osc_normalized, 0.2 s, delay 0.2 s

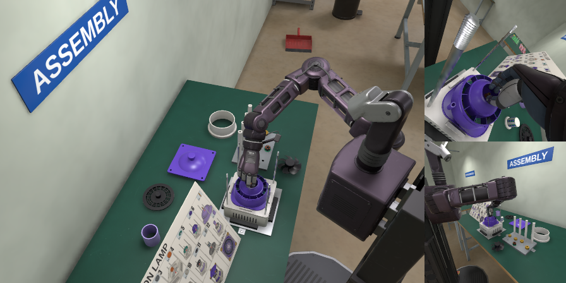R 346 73 151, -1 8 -100, -52 85 7, 13, tips 13 26 104, 20 52 106, 5 52 105, -9 34 56, -18 33 50. Base. Camera -56 643 1124, 48 -47 -74, -73 -68 -3

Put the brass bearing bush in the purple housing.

[0.000, -0.001, 0.035, 0.000, 0.000, 0.000, 0.64, -0.003, 0.009, -0.001, 0.000, 0.000, 0.000, 0.000, 0.000, 0.000, 0.000, 0.000, 0.000, 0.000, 0.000, 0.000, 0.000, 0.000, 0.000]
